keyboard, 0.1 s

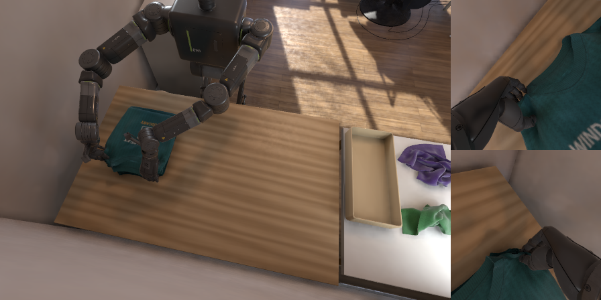R -567 985 397, 31 95 3, -94 32 -11, 0, tips 16 40 125, 21 53 126, 1 51 126, -13 47 121, -28 49 109. L -336 995 345, 10 97 23, 40 -25 88, 47, tips 15 -16 124, 21 -88 125, 4 -70 125, -12 -70 122, -27 -91 109. Base. Camera 1070, -1 92 40, 100 1 0

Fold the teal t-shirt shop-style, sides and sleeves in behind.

L> w1 x18 middle 0 1 0 ring 0 2 0
